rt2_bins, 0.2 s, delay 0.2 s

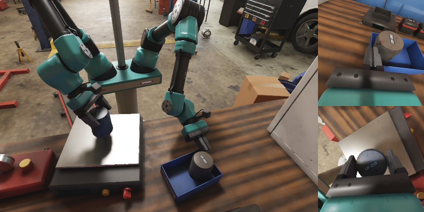R 618 -192 1007, 34 46 -82, 81 -59 0, 74. L 803 150 891, 95 7 -30, 8 -100 0, 2. Camera 1082 -161 1431, -69 29 -66, 36 93 3

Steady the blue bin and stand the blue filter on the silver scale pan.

0 119 120 119 128 127 126 98 128 128 128 128 128 128 255
